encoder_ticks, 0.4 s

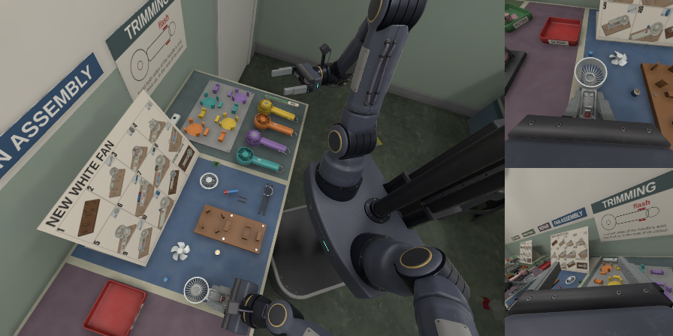R joints 92 2 -16 132 76 99 37, 214 -454 250, 100 0 -7, -1 -98 -22, 110. L joints 24 47 31 114 30 -17 99, 552 103 44, 62 -39 -68, -53 -85 0, 28. Torso joints 479. Base. Camera 537 106 773, -23 -44 -87, -96 27 12
3095,2073,1870,3551,2914,3178,2464,110,2325,2581,2397,3345,2390,1855,3176,28,479,0,0,2048

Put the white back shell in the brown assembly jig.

3094,2073,1870,3551,2914,3178,2464,110,2115,2497,2339,3406,2577,1811,3184,25,479,0,0,2048
